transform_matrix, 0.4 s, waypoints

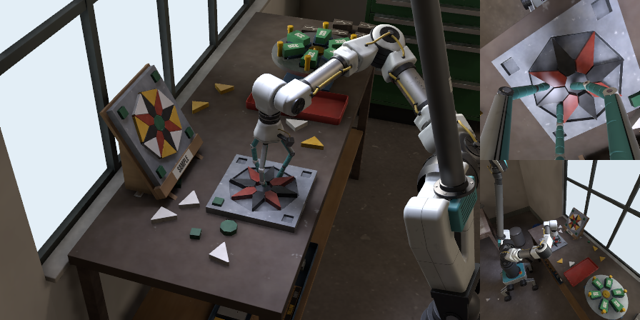R 607 -80 832, 0 0 -100, 74 67 0, 50, tips 0 -32 199, 27 16 199, -27 15 200. Base. Camera -59 1149 1974, 42 -67 -61, -85 -52 -1
matrix: -0.668 0.744 0.001 0.607 0.744 0.668 0.003 -0.080 0.001 0.003 -1.000 0.832; gripper: 0.050; thumb: 0.000 -0.032 0.199; index: 0.027 0.016 0.199; middle: -0.027 0.015 0.200
base: 0.000 0.000 0.000

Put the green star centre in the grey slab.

matrix: -0.695 0.719 0.005 0.606 0.719 0.695 -0.002 -0.033 -0.005 0.002 -1.000 0.866; gripper: 0.059; thumb: 0.000 -0.036 0.199; index: 0.032 0.018 0.199; middle: -0.031 0.019 0.200
